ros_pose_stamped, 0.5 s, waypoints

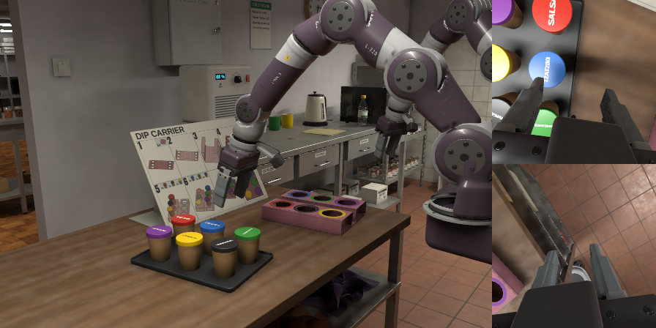R 478 -324 155, 29 -9 -95, -31 -95 0, 40. L 550 298 137, 31 6 -95, 19 -98 -1, 74. Base. Camera -185 973 447, 69 -69 -23, -71 -71 -1
right_pose: {position: {x: 0.4781, y: -0.3243, z: 0.1554}, orientation: {x: 0.976, y: -0.154, z: 0.151, w: 0.023}}
right_gripper: {position: 0.0396}
left_pose: {position: {x: 0.5495, y: 0.2979, z: 0.1370}, orientation: {x: -0.983, y: -0.094, z: -0.157, w: 0.018}}
left_gripper: {position: 0.0739}
base: {forward: 0.0000, left: 0.0000, turn_left: 0.000}

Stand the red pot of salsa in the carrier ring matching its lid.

right_pose: {position: {x: 0.4775, y: -0.3241, z: 0.1557}, orientation: {x: 0.976, y: -0.154, z: 0.151, w: 0.024}}
left_pose: {position: {x: 0.6366, y: 0.3637, z: 0.1019}, orientation: {x: -0.974, y: -0.126, z: -0.189, w: 0.024}}
base: {forward: 0.0000, left: 0.0001, turn_left: 0.000}
